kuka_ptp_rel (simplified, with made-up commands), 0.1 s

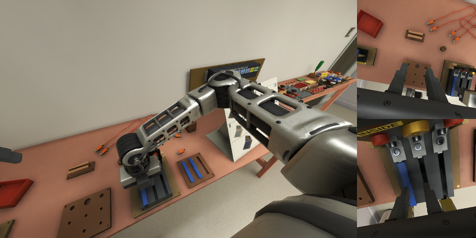R joints 87 14 -110 110 -100 72 -82, 324 -1 87, 0 0 -100, 0 -100 0, 27. L joints 125 69 -106 131 -90 84 -118, 388 250 311, 38 0 -92, 0 -100 0, 34. Torso joints 474. Base. Camera 118 -34 537, 70 -31 -64, -41 -91 0

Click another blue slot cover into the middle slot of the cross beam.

R: PTP_REL {A1 0.64, A2 4.50, A3 -0.83, A4 2.73, A5 -0.65, A6 -0.40, A7 -1.73}
R: GRIP(27.8)
L: PTP_REL {A1 0.01, A2 0.07, A3 0.00, A4 0.02, A5 0.00, A6 0.00, A7 -0.04}
